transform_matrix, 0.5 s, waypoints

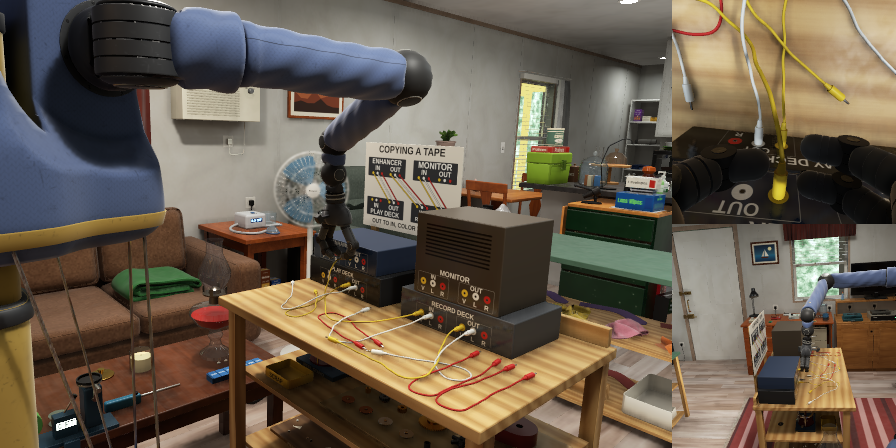R 837 -74 930, 11 -3 -99, 19 98 -1, 22, tips 0 -23 159, 15 22 160, -15 21 160. Base. Camera -414 -1041 1319, 77 61 -18, 62 -78 3
matrix: -0.976 0.186 0.115 0.837 0.184 0.982 -0.030 -0.074 -0.118 -0.008 -0.993 0.930; gripper: 0.022; thumb: 0.000 -0.023 0.159; index: 0.015 0.022 0.160; middle: -0.015 0.021 0.160
base: 0.000 0.000 0.000

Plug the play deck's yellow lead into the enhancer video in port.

matrix: -0.956 -0.288 0.053 0.819 -0.288 0.957 0.008 -0.031 -0.053 -0.008 -0.999 0.957; gripper: 0.021; middle: -0.015 0.022 0.160
